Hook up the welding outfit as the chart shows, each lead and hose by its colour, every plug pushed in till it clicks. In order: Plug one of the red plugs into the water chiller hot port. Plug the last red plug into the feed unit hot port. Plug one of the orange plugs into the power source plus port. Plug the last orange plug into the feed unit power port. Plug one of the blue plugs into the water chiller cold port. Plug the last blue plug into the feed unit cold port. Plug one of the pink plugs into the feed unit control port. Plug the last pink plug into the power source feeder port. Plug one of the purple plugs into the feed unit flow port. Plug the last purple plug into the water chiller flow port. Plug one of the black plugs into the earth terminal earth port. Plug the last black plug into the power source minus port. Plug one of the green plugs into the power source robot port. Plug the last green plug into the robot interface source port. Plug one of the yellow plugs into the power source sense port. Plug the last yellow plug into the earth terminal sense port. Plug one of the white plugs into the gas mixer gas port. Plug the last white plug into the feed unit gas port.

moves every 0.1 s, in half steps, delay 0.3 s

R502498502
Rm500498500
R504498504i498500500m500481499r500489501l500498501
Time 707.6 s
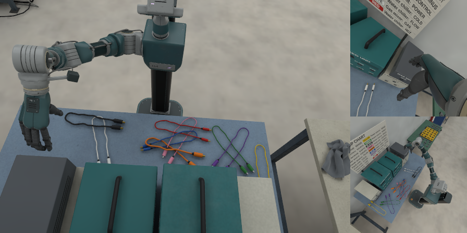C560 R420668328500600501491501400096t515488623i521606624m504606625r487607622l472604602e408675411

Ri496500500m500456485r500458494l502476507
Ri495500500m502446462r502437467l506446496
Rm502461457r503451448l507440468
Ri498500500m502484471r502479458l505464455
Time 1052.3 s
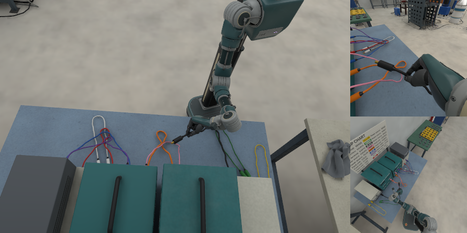C560 R538749366456582463436500577000t514542624i517550625m506545563r490543556l478542551e580742441

R554512511502468498500
R542522505502466498500e491512542
R532530500504466498500
R524534498504464498500
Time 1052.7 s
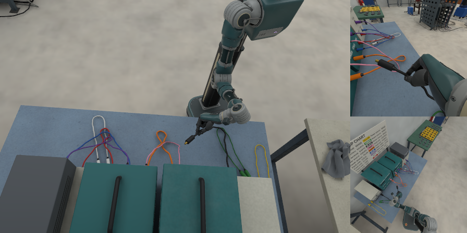C560 R551749368465582455421500562000t514542624i517550625m506545563r490543556l478542551e583745450

R524536496502464498500
R522536496502466500500
R520538496504470500500
R514538496504478498500e478502522
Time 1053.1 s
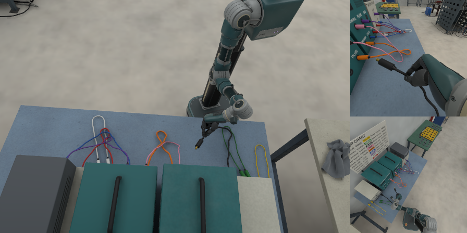C560 R557756368479584450408500540000t514542624i517550625m506545563r490543556l478542551e580747459

R508540498502486498500e468498516
R504538500502492500500e458496509
R504538504502494500500e456494503
R502534502e460494499
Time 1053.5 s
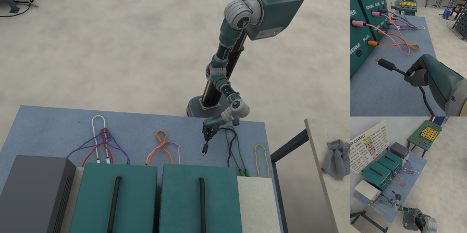C560 R561764367488585449403500523000t514542624i517550625m506545563r490543556l478542551e577748463

R500532502502498498500e476496500
R500524502
R502516504
R502506504
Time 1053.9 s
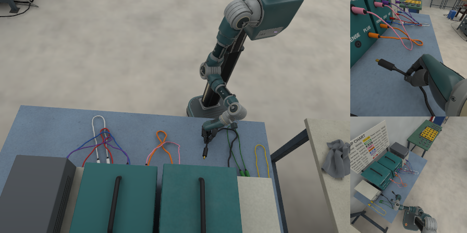C560 R562773366490586450402500519000t514542624i517550625m506545563r490543556l478542551e568747464

hold
hold
Rt505531484i506471483r500500501
Rt503511494i502490495m500499505r500500503l501499503
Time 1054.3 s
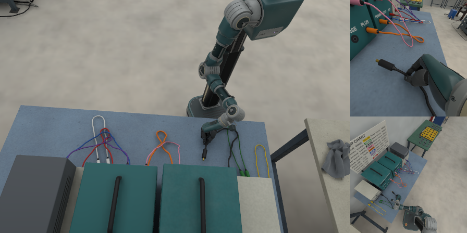C560 R562776366491587451402501518000t514542624i517550625m506545563r490543556l478542551e568747464

R502498502t501488500i498515501m500498508r500498507l501498507
Rt501480500i498522500m500500506r500497508l500498505
Rt500477501i498524500m500500506r500498506
Rt500486500i499513499m500500502r500499503l500500502
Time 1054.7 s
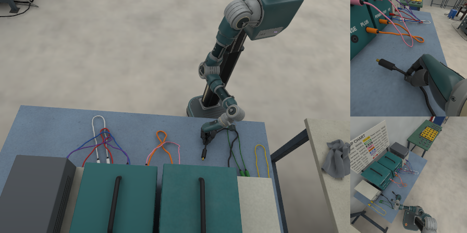C560 R562776366491587451402501518000t514541624i517550625m506544564r490543557l478541552e568747464

Rt500496500i499505500m500500502r500500502
Rt500501500m500500502
R500494502i500498500l500500501
R500484502
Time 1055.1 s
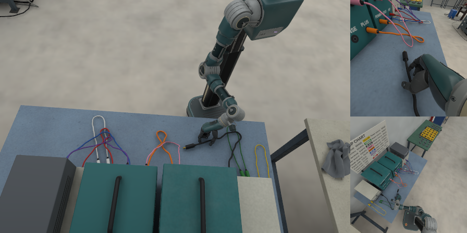C560 R562776366491587451402501518025t515520624i515575625m507543572r490540565l478539558e568747464

R502474500
R502466500i500499500
R500462496498500502500
R498460490494500502500
